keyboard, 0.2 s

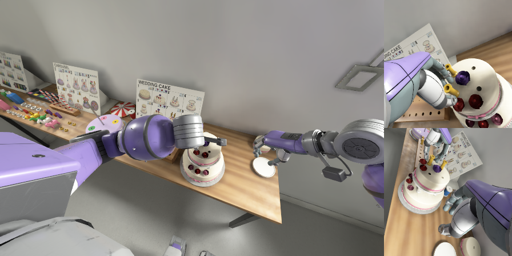R 247 390 215, -1 100 0, -64 -1 77, 30, tips 15 24 125, 23 69 125, 6 70 125, -10 40 66. L 19 418 295, 2 100 1, -7 1 -100, 27, tips 15 -26 124, 24 -68 125, 6 -68 125, -10 -42 60. Base. Head 20 48. Camera 636, 0 74 67, 100 0 0

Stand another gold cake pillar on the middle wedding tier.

R> x1 L> ring 0 1 3
